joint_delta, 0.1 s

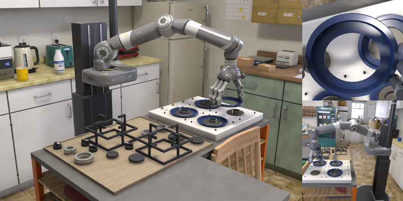R joints -38 62 -42 53 11 90 85, 744 249 152, 0 0 -100, -29 -96 0, 147, tips 0 -86 176, 30 79 179, 0 84 178, -30 77 179. Torso joints 809. Base. Camera 1625 -1164 645, -68 67 -30, 70 71 0

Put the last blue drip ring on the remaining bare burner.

R476525507465507502518485t500523505i500490502m500479504r500495501
